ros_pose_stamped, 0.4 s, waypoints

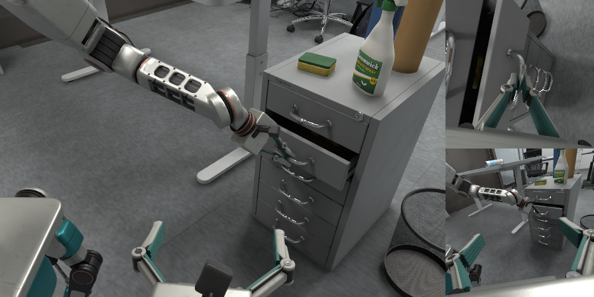R 553 -57 288, 11 97 -22, 99 -10 4, 144. L 735 408 33, 67 18 -72, -54 -55 -64, 11. Camera 558 -367 670, 0 79 -62, 100 1 1
right_pose: {position: {x: 0.5535, y: -0.0575, z: 0.2879}, orientation: {x: -0.573, y: -0.531, z: -0.473, w: 0.408}}
right_gripper: {position: 0.1439}
left_pose: {position: {x: 0.7352, y: 0.4084, z: 0.0333}, orientation: {x: -0.833, y: 0.406, z: -0.281, w: 0.248}}
left_gripper: {position: 0.0113}

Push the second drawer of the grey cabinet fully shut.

right_pose: {position: {x: 0.5534, y: -0.0575, z: 0.2874}, orientation: {x: -0.573, y: -0.531, z: -0.472, w: 0.408}}
left_pose: {position: {x: 0.7655, y: 0.4386, z: 0.0343}, orientation: {x: -0.823, y: 0.408, z: -0.287, w: 0.272}}
left_gripper: {position: 0.0002}
